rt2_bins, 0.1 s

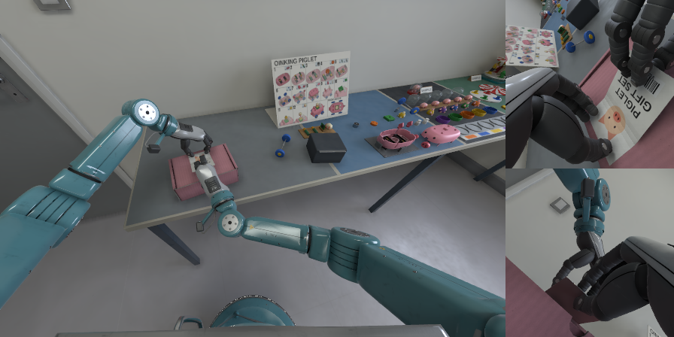R 540 159 865, 83 37 -42, 35 24 90, 4, tips 15 36 125, 21 56 125, 4 55 126. L 623 188 851, 13 5 -99, -40 92 -1, 36, tips 15 -21 124, 21 -71 125, 4 -72 126. Base. Camera 174 -2 1284, 65 -1 -76, -2 -100 0

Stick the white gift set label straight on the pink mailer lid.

0 123 126 128 128 128 128 208 128 127 128 128 128 128 128 128 128 128 128 128 128 128 128 158 128 128 128 128 128 128 128 128 128 128 128 128
